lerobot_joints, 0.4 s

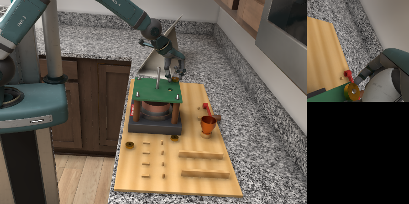R joints -93 28 97 15 -13, 17 627 1087, 14 7 -99, -24 97 4, 21, tips 15 22 124, 15 72 126, 6 43 74. Torso joints 700. Base. Camera 980 180 1556, -82 31 -49, 31 95 8
{"j1.pos": -93.3, "j2.pos": 28.3, "j3.pos": 96.8, "j4.pos": 14.9, "j5.pos": -13.5, "grip.pos": 22, "thumb_x.pos": 15.3, "thumb_y.pos": 21.5, "thumb_z.pos": 124.4, "index_x.pos": 15.4, "index_y.pos": 72.2, "index_z.pos": 125.6, "middle_x.pos": 6.0, "middle_y.pos": 43.4, "middle_z.pos": 73.8, "t1.pos": 699.9, "forward.pos": 0.0, "left.pos": 0.0, "turn_left.pos": 0.0}

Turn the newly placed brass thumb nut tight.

{"j1.pos": -94.4, "j2.pos": 27.3, "j3.pos": 99.4, "j4.pos": 10.6, "j5.pos": -27.3, "grip.pos": 23, "thumb_x.pos": 15.1, "thumb_y.pos": 21.8, "thumb_z.pos": 123.9, "index_x.pos": 15.3, "index_y.pos": 72.3, "index_z.pos": 125.6, "middle_x.pos": 5.8, "middle_y.pos": 43.9, "middle_z.pos": 73.8, "t1.pos": 699.9, "forward.pos": -0.1, "left.pos": 0.0, "turn_left.pos": 0.0}
